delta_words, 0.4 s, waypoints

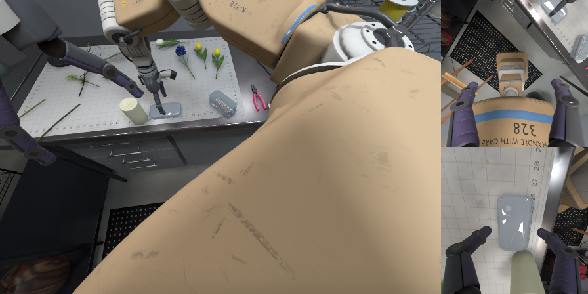R -238 478 437, 0 100 -1, 13 -1 -99, 82, tips 0 -50 146, 0 49 147. L -185 177 130, 0 100 0, 61 0 79, 126, tips 0 75 146, 0 -74 147. Camera 532, 0 90 43, 100 0 0

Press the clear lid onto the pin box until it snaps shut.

R left 4 down 40 tipaway 0 open 7t500497500i500503500 L right 0 tipaway 0
